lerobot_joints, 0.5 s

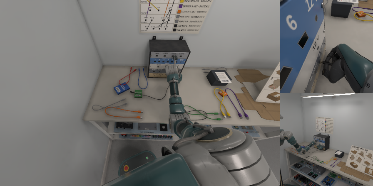R joints 21 18 19 81 -18 -82 107, 559 -505 24, 56 -5 -82, -44 -87 -24, 0, tips 17 37 106, 19 55 109, 6 45 63, -10 43 56, -22 42 51. Torso joints 722. Base. Camera 120 -32 633, 53 -21 -82, -37 -93 0
{"j1.pos": 21.3, "j2.pos": 17.6, "j3.pos": 19.3, "j4.pos": 81.1, "j5.pos": -18.4, "j6.pos": -82.2, "j7.pos": 106.7, "grip.pos": 0, "thumb_x.pos": 17.3, "thumb_y.pos": 36.6, "thumb_z.pos": 106.2, "index_x.pos": 18.5, "index_y.pos": 55.2, "index_z.pos": 108.8, "middle_x.pos": 6.4, "middle_y.pos": 44.8, "middle_z.pos": 62.6, "ring_x.pos": -9.9, "ring_y.pos": 43.0, "ring_z.pos": 56.2, "little_x.pos": -22.1, "little_y.pos": 41.6, "little_z.pos": 50.7, "t1.pos": 721.8, "forward.pos": 0.0, "left.pos": 0.0, "turn_left.pos": 0.0}

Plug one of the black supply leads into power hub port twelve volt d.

{"j1.pos": 24.7, "j2.pos": 16.9, "j3.pos": 19.2, "j4.pos": 77.2, "j5.pos": -21.7, "j6.pos": -83.3, "j7.pos": 110.9, "grip.pos": 0, "thumb_x.pos": 22.4, "thumb_y.pos": 60.5, "thumb_z.pos": 89.3, "index_x.pos": 24.6, "index_y.pos": 32.1, "index_z.pos": 88.9, "middle_x.pos": 6.3, "middle_y.pos": 45.0, "middle_z.pos": 63.1, "ring_x.pos": -10.0, "ring_y.pos": 42.8, "ring_z.pos": 56.5, "little_x.pos": -21.8, "little_y.pos": 41.6, "little_z.pos": 50.7, "t1.pos": 721.8, "forward.pos": -0.2, "left.pos": -0.1, "turn_left.pos": 0.0}
